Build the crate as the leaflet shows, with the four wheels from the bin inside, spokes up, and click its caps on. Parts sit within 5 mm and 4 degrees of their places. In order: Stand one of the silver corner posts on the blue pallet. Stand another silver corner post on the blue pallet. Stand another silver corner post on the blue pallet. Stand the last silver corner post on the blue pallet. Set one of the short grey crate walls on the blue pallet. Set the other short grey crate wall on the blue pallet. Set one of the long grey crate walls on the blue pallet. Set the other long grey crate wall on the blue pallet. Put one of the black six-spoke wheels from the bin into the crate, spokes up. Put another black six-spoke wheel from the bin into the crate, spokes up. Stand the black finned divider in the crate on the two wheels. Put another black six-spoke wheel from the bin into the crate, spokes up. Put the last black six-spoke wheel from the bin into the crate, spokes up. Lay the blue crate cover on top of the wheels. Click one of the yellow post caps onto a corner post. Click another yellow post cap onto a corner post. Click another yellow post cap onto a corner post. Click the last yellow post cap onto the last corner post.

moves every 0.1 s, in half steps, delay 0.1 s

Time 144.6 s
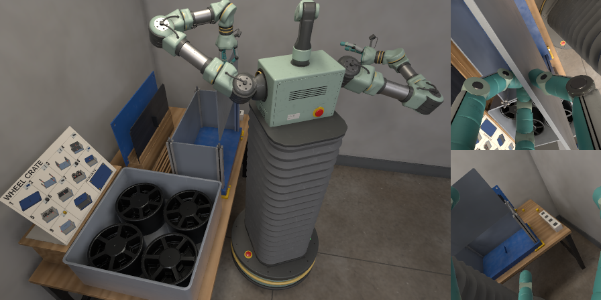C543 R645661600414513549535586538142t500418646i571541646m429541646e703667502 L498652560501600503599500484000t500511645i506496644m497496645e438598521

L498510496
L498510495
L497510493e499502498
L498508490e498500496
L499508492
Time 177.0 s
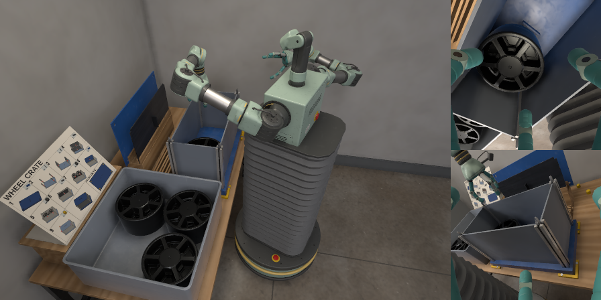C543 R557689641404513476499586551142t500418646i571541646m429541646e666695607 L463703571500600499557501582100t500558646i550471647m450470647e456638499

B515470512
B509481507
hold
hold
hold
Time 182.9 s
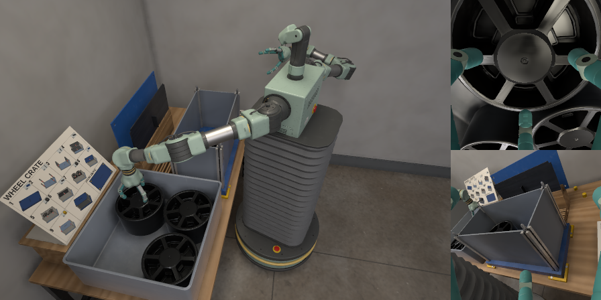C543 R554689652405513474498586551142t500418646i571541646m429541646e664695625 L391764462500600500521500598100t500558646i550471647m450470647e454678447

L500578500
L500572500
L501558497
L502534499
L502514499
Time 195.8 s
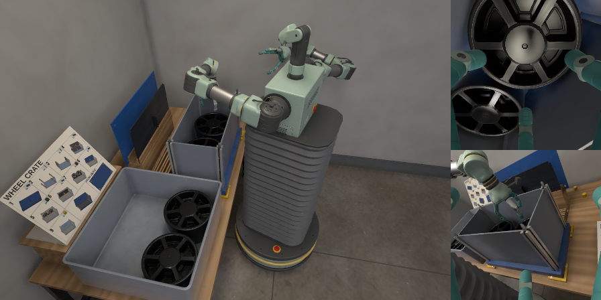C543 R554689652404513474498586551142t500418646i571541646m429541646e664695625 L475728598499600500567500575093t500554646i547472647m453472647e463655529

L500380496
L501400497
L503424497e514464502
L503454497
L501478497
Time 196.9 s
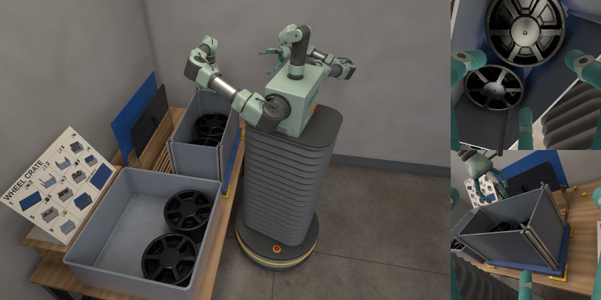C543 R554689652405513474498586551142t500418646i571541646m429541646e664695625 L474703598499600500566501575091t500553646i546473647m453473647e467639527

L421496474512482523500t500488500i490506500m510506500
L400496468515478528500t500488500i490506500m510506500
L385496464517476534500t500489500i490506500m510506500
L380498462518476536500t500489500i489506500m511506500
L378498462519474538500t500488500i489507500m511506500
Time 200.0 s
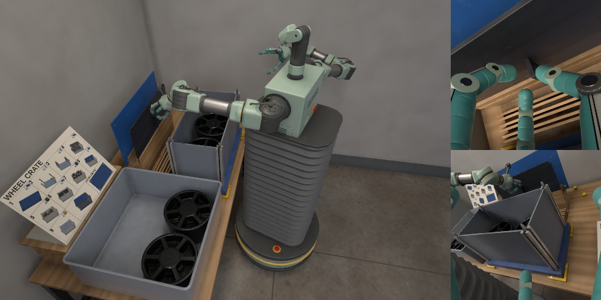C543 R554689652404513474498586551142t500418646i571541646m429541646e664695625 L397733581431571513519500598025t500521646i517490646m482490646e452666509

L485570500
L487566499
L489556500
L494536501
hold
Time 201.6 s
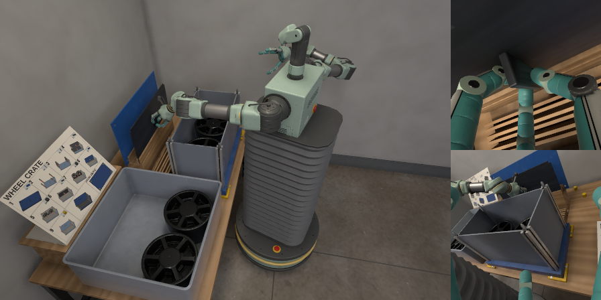C543 R554689652405513474498586551142t500418646i571541646m429541646e664695625 L394748582431571514519500598012t500515647i512493647m488493647e454677512

Li501500499m506504499
Lm506504499
Lt500493497i491506496m509506495
Lt500481490i476514485m522513483
Lt500471482i467519472m531519469
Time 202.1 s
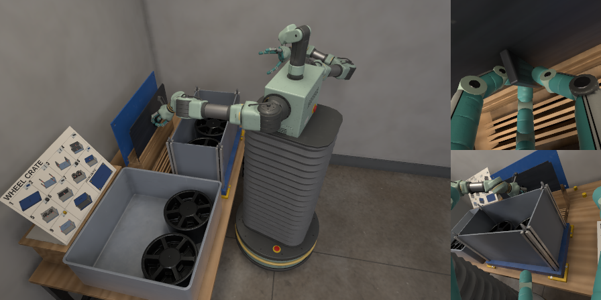C543 R554689652405513474498586551142t500418646i571541646m429541646e664695625 L394748582431571514519500598005t500515647i508495646m494495647e454677512

Lt500470479i468519469m532520465
Lt500470480i468519469m532520466
Lm532520467
L501492497
L500480496
L500466496501498502500
L502450495
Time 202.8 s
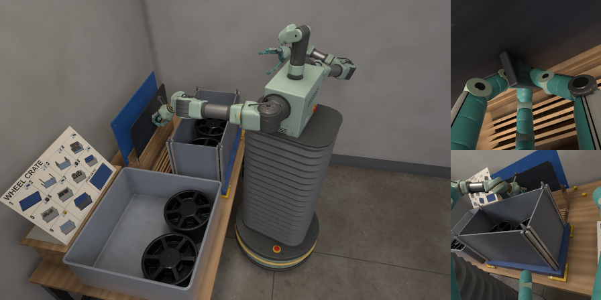C543 R554689652405513474498586551142t500418646i571541646m429541646e664695625 L393747582431571514519500598001t500513646i505496645m496496645e453676511

L502438495
L502414495
L503394497
L503372497
L503362497499500498500
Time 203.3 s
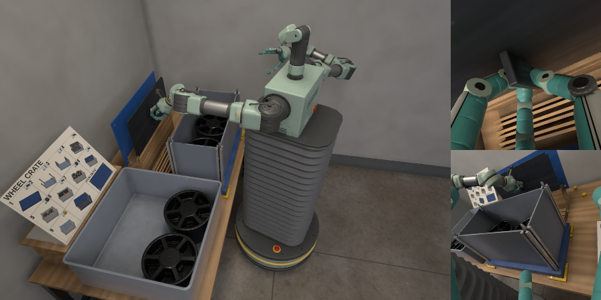C543 R554689652405513474498586551142t500418646i571541646m429541646e664695625 L393734581430570514519500598001t500513646i505496645m496496645e452667509

L511358495498500496500
L523360492498500490500
L548370490496500482500
L571382483496500471500
L594400480493500464500
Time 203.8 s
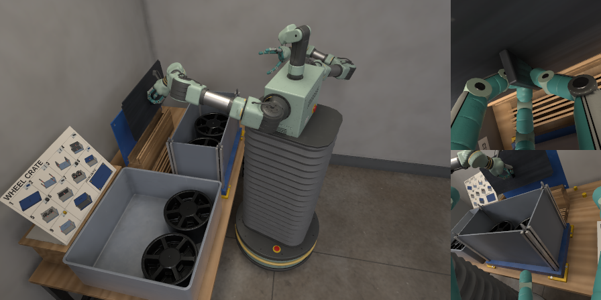C543 R554689652404513474498586551142t500418646i571541646m429541646e664695625 L398704580435575512519500598001t500513646i505496645m496496645e454645505

L609418475492500458500
L622442474491500456500
L627462472492500453500
L632482472490500454500
L634496471490500454500
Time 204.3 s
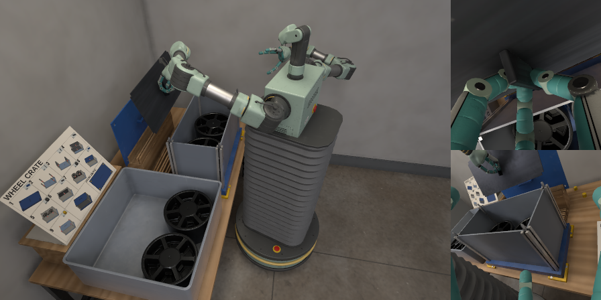C543 R554689652405513473498586551142t500418646i571541646m429541646e664695625 L422691576460591508519500598001t500513646i505496645m496496645e457633501

L636504472491500456500
L636508472491500456500
L636510472492500458500
L634510471492500458500
L630512473492498458500
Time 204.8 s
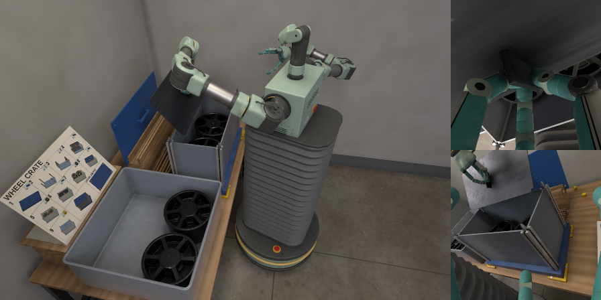C543 R554689652405513473498586551142t500418646i571541646m429541646e664695625 L451692570490599502519500598001t500513646i505496645m496496645e457632498

L622510474493498459500
L598512478494498468500
L571514483496500476500
L541512488
hold
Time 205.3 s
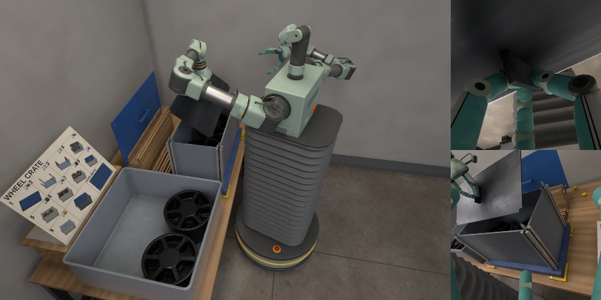C543 R554689652405513474498586551142t500418646i571541646m429541646e664695625 L473695566513599498519500598001t500513646i505496645m496496645e455637497

hold
hold
hold
hold
L502508495499500498500
L502518495
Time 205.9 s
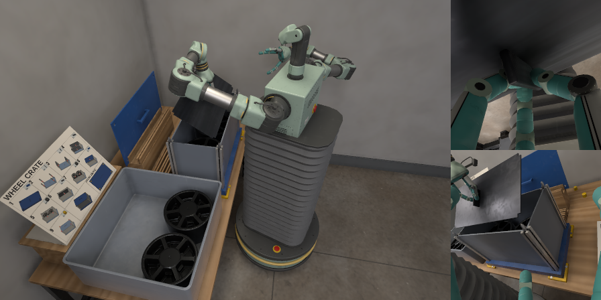C543 R554689652405513474498586551142t500418646i571541646m429541646e664695625 L474696566515599497519500598001t500513646i505496645m496496645e455637497

L504528494498500496500
L504530494
L504536494
L504542494
L502552495
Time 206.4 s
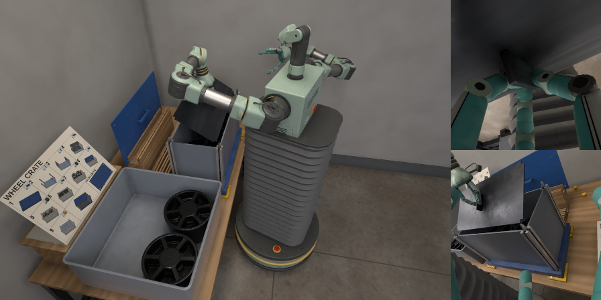C543 R554689652405513474498586551142t500418646i571541646m429541646e664695625 L475703565517599497519500598001t500513646i505496645m496496645e453642498

L502560495
L500564496
L501564497
L501564497
L501564497
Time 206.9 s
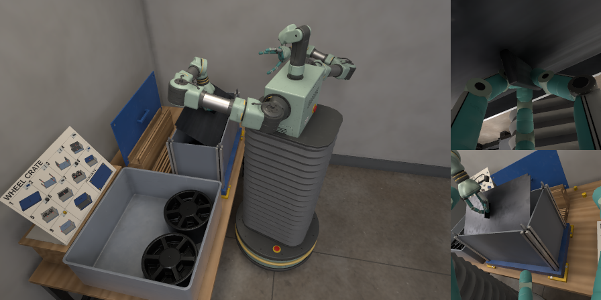C543 R554689652405513474498586551142t500418646i571541646m429541646e664695625 L475717565517598496519500598001t500513646i505496645m496496645e451650498

L503566497
L503566497
L505566496
L505564496502500499500
L507564497
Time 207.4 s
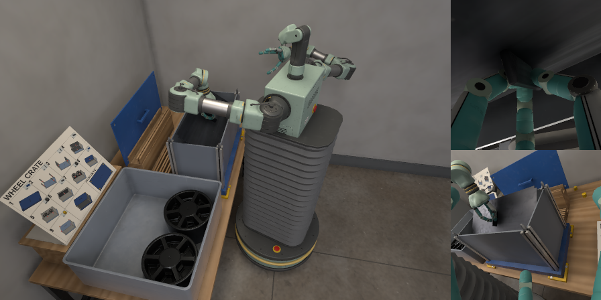C543 R554689652405513474498586551142t500418646i571541646m429541646e664695625 L475730565517598497519500598001t500513646i505496645m496496645e450658499

L507562497
L503556497
L495548498
L488538499
L485532500
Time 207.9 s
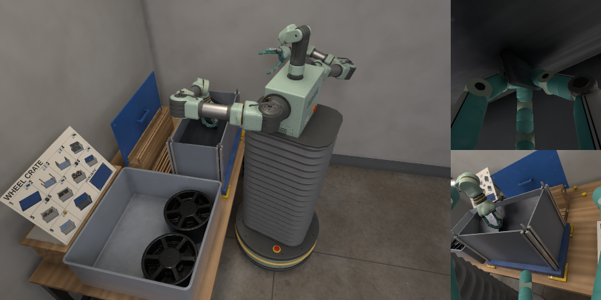C543 R554689652405513474498586551142t500418646i571541646m429541646e664695625 L475743565518598497519500598001t500513646i505496645m496496645e450668500

L483530501
L483530501
L487532499
L489532500
L493532499
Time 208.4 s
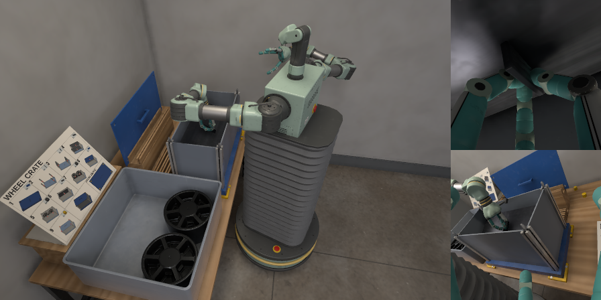C543 R554689652405513474498586551142t500418646i571541646m429541646e664695625 L472750566518598497519500598001t500513646i505496645m496496645e450672501

L493528499
L495528498
L495524498
L497516499
hold
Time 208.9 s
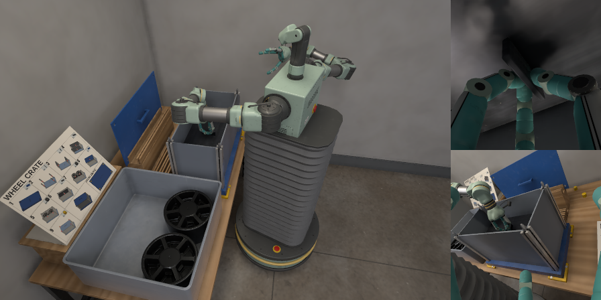C543 R554689652405513474498586551142t500418646i571541646m429541646e664695625 L470756566518598497519500598001t500513646i505496645m496496645e450676501

hold
L501498497
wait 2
L501496497t500484492i482511487m518512486
Lt500499500i499500500m501500500
L501494497t500501500i501499500m499499500
L501490497t500502500i502499500m498499500
L501468497t500503499i503499499m498499499
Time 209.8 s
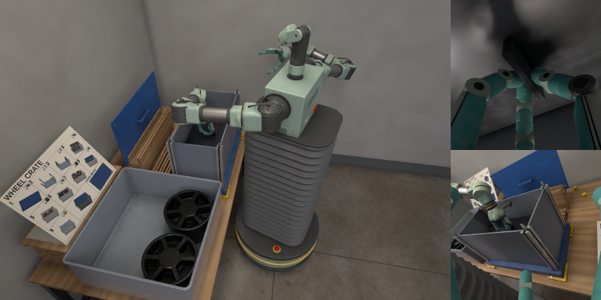C543 R554689652405513474498586551142t500418646i571541646m429541646e664695625 L470756566518598497519500598006t500516647i507494646m494494647e450676501

L501440497t500508499i508496500m490495499
L501406497t500517500i516492501m481491500
L501380497t500523501i523488502m475488501
L501364497t500525500i525486501m474487501
L501356497t500526500i526486500m475486500
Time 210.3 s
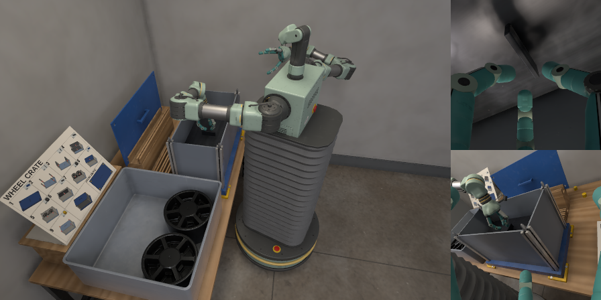C543 R554689652405513473498586551142t500418646i571541646m429541646e664695625 L470741566517598497519499598049t500537647i526485647m474484647e450664499

L502356495t500519500i520489500m480489500e508418492
L500360485498498501500t500509500
L495378454498496501500
L490404419499492503500
L484440387500490504500
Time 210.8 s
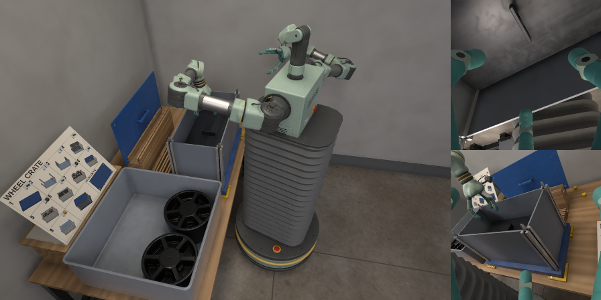C543 R554689653404513474498586551142t500418646i571541646m429541646e664695625 L470713563516599497517500598098t500558647i549472647m450472647e451647492

L480470367500488504500
L478490358500488504500
L478500357498488505500
L480502358499488507500
L480502358499486507500
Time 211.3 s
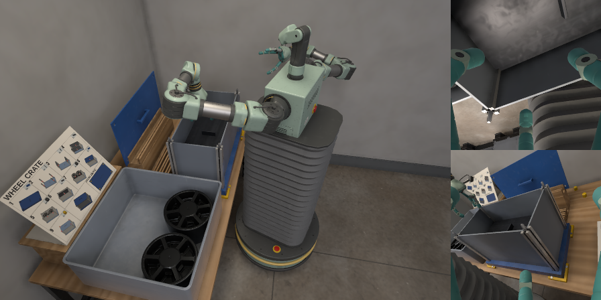C543 R554689652405513474498586551142t500418646i571541646m429541646e664695625 L466708538513599499510500599099t500558647i549472647m450471647e451645469

L480500358499486507500
L479500356498488505500
L479500356498488505500
L479502356500488504500
L479502356499486507500
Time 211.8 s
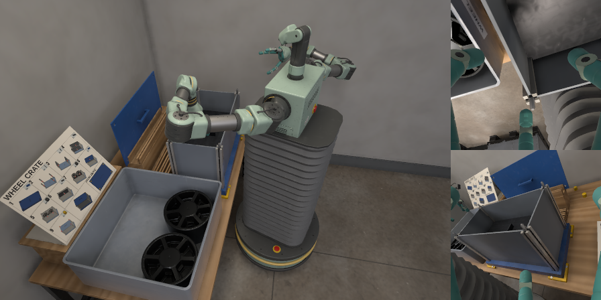C543 R554689652405513473498586551142t500418646i571541646m429541646e664695625 L461708509509600499501501600099t500558647i549472647m450471647e459648439

L479502356499486507500
L480502358499488507500
L478506358499488507500
L480518362499488507500
L479534365498488505500
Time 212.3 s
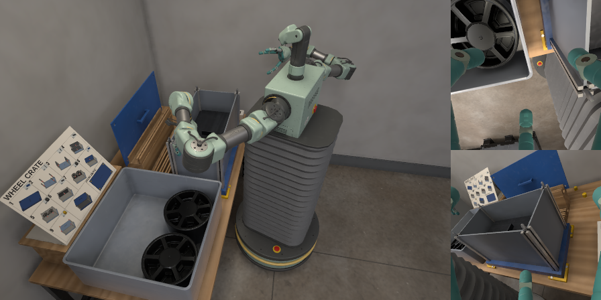C543 R554689652405513473498586551142t500418646i571541646m429541646e664695625 L456709480504600501491500600099t500558647i549472647m450471647e477658413

L482558377498488505500
L483578389498490505500
L487602412498492505500e567556464
L490618434497494503500e550548475
L495630459e531532486
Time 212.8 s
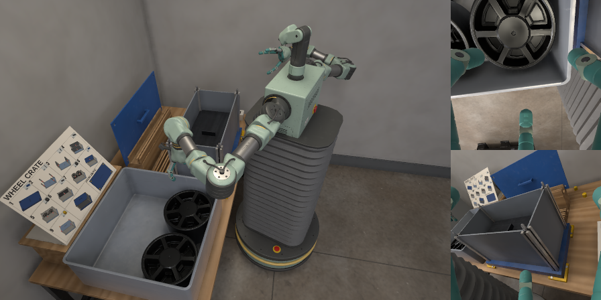C543 R554689652405513474498586551142t500418646i571541646m429541646e664695625 L452724454501600500483500599099t500558647i549472647m450471647e496674399

L497636477e509510496
L500636489e494488501
L502628495e477478508
L504604498e473480512
L503578501e473488514
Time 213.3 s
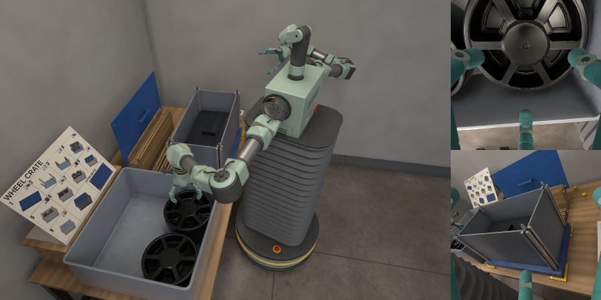C543 R554689652405514474498586551142t500418646i571541646m429541646e664695625 L451752449500600499482501598099t500558647i549472647m450471647e495673400

L503546501e483494510
hold
hold
hold
hold
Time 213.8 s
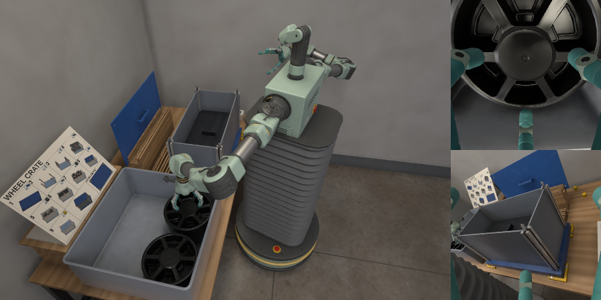C543 R554689652405513474498586551142t500418646i571541646m429541646e664695625 L451761449500600499482500598099t500558647i549472647m450471647e493673401

hold
hold
L501498502
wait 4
L500518500
L499542498
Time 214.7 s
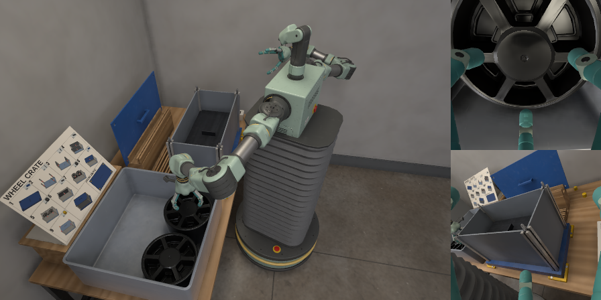C543 R554689652405513474498586551142t500418646i571541646m429541646e664695625 L451761450500600499482500598099t500558647i549472647m450471647e492673401

L497568499502498499500
L495580498
L497576499e464510527
L499560498e473512523
L499536498e486512513
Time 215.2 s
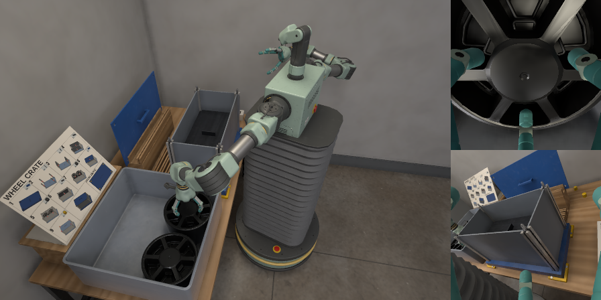C543 R553689652405514474498586551142t500418646i571541646m429541646e664695625 L450775450501600500481500598099t500558647i549472647m450471647e484674406

hold
L502502499
hold
hold
hold
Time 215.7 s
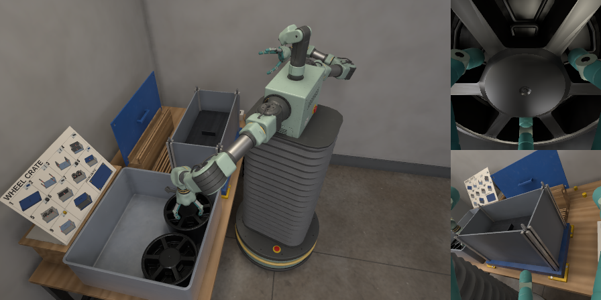C543 R554689652405513474498586551142t500418646i571541646m429541646e664695625 L450778450500600500481500598099t500558647i549472647m450471647e483674407

Lt500493500i496502500m504502500
hold
Lt500495500m504502500
Li496502500m504502500
Li496502500m504502500
Lt500496500i496502500m504502500
Li501500500m504502500
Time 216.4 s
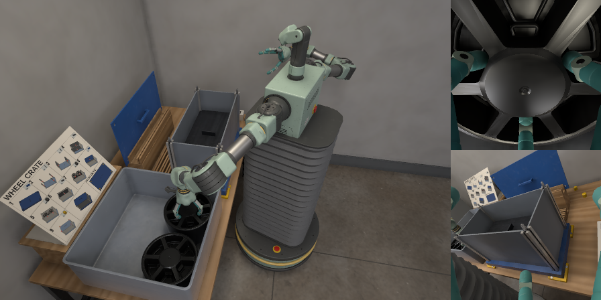C543 R554689652405513474498586551142t500418646i571541646m429541646e664695625 L450778450500600500481500598085t500550647i544474647m456475647e484674407

Lt500500499m500500499
Lt500488498i484510497m516509497
Lt500475495i467519491m532518491
Lt500465490i457525482m542525482
Lm542524483
L500490500m541523483
L500474500
L499456498
L500436500501500502500
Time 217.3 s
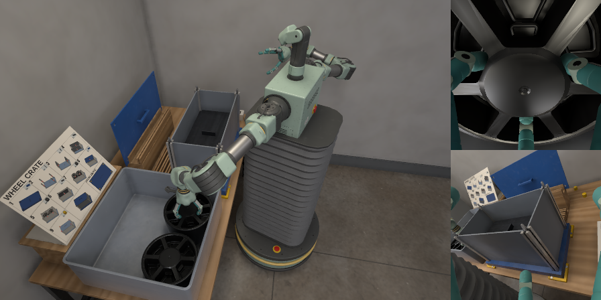C543 R553689652405514474498586551142t500418646i571541646m429541646e664695625 L450777449501600500481500598080t500548646i543476646m458477646e485674406

L501412502
L503380503
L503356503
L503344503
L503342501
